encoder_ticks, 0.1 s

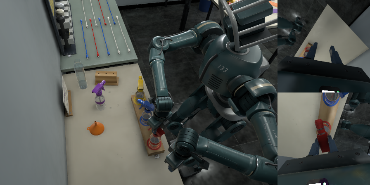R joints 98 -12 -102 70 -79 80 -34, 420 140 190, 1 -1 -100, -91 -41 -1, 28. L joints 112 69 -104 107 -81 95 -28, 423 348 272, 0 1 -100, 91 42 1, 42. Torso joints 395. Base. Camera 678 589 1087, -20 -60 -78, -96 27 4
3164,1913,884,2847,1154,2962,1662,28,3321,2831,869,3262,1124,3125,1728,42,395,0,0,2048

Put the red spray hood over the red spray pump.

3160,1913,881,2848,1150,2957,1662,0,3321,2831,869,3263,1124,3125,1728,42,395,0,0,2048
